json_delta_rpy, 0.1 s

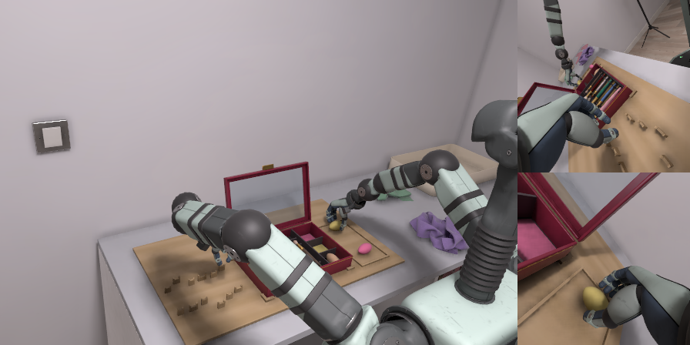R 647 -246 878, -1 0 -100, 100 2 -1, 44, tips 13 11 105, 18 67 105, 3 67 106, -10 68 102. L 545 246 966, 0 -1 -100, 1 100 -1, 4, tips 13 -27 105, 13 -51 105, 6 -36 62, -8 -34 55. Base. Camera -226 695 1670, 74 -51 -45, -53 -84 8

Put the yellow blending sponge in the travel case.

{"right": {"grip": 0.31, "thumb": {"thumb_x": 0.1, "thumb_y": 3.8, "thumb_z": 0.0}, "index": {"index_x": 0.0, "index_y": -3.6, "index_z": 0.0}, "middle": {"middle_x": 0.0, "middle_y": -3.8, "middle_z": 0.0}, "ring": {"ring_x": 0.0, "ring_y": -3.6, "ring_z": 0.0}}, "left": {"grip": 0.06}}
